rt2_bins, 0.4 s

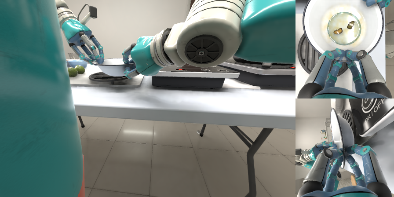R 293 343 834, -1 96 -29, -70 -22 -68, 9, tips 0 -8 122, 14 0 120, 0 15 121, -8 0 124. L 238 471 839, 39 -38 -84, -6 -92 39, 2, tips 0 8 123, 7 0 122, 0 -8 123, -8 0 122. Camera 138 71 875, 57 69 -44, 77 -63 0

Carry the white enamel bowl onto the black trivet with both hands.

0 128 128 123 128 128 128 255 128 128 128 128 128 128 128 128 128 128 128 128 127 128 124 128 128 128 255 128 128 128 128 128 128 129 128 128 128 128 128
